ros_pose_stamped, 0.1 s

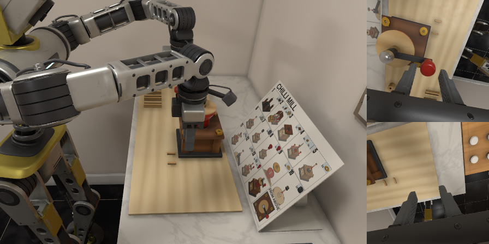R 519 -145 260, 0 0 -100, 16 -99 0, 42. L 467 123 268, 0 0 -100, -99 -17 0, 42. Camera 531 -693 706, -4 81 -58, 99 9 6
right_pose: {position: {x: 0.5190, y: -0.1453, z: 0.2595}, orientation: {x: 0.997, y: 0.083, z: -0.001, w: 0.000}}
right_gripper: {position: 0.0417}
left_pose: {position: {x: 0.4667, y: 0.1228, z: 0.2680}, orientation: {x: 0.766, y: -0.643, z: -0.001, w: 0.001}}
left_gripper: {position: 0.0423}

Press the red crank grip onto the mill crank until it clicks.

right_pose: {position: {x: 0.5189, y: -0.1452, z: 0.2597}, orientation: {x: 0.997, y: 0.083, z: -0.001, w: 0.000}}
left_pose: {position: {x: 0.4667, y: 0.1227, z: 0.2930}, orientation: {x: 0.765, y: -0.643, z: -0.002, w: 0.000}}
